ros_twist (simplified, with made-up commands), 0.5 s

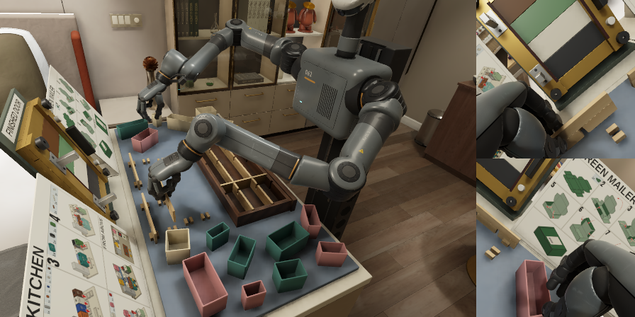R 640 -307 130, 0 1 -100, 100 5 0, 15, tips 16 31 123, 25 63 125, 6 63 124, -13 40 66. L 705 111 108, 5 0 -100, -100 7 -5, 0, tips 17 -38 123, 24 -56 124, 6 -54 124, -13 -42 58. Base. Camera 826 705 632, -41 -72 -56, -89 45 7

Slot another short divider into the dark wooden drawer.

right_twist: {linear: {x: 0.000, y: 0.000, z: 0.000}, angular: {x: 0.00, y: 0.00, z: 0.00}}
right_gripper: {position: 0.015}
right_thumb: {thumb_x: 0.000, thumb_y: 0.000, thumb_z: 0.000}
right_index: {index_x: 0.000, index_y: 0.000, index_z: 0.000}
right_middle: {middle_x: 0.000, middle_y: 0.000, middle_z: 0.000}
right_ring: {ring_x: 0.000, ring_y: 0.000, ring_z: 0.000}
left_twist: {linear: {x: -0.037, y: -0.022, z: 0.002}, angular: {x: 0.00, y: 0.00, z: -0.24}}
left_gripper: {position: 0.000}
left_thumb: {thumb_x: 0.000, thumb_y: 0.000, thumb_z: 0.000}
left_index: {index_x: 0.000, index_y: 0.000, index_z: 0.000}
left_middle: {middle_x: 0.000, middle_y: 0.000, middle_z: 0.000}
left_ring: {ring_x: 0.000, ring_y: -0.002, ring_z: -0.003}
cmd_vel: {linear: {x: 0.000, y: 0.000}, angular: {z: 0.000}}
